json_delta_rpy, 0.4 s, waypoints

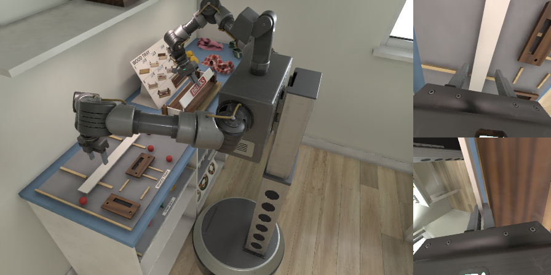R 434 -328 145, -57 2 -82, 82 1 -57, 7. L 598 311 89, 0 0 -100, -100 -1 0, 59. Base. Camera -108 885 948, 27 -69 -67, -92 -39 3

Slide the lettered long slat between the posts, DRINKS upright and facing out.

{"right": {"position": {"x": 0.8, "y": -1.8, "z": -6.0}, "grip": 0.00}, "left": {"position": {"x": -0.1, "y": -0.5, "z": 0.6}}, "base": {"forward": -0.1, "left": 0.0, "turn_left": 0.0}}
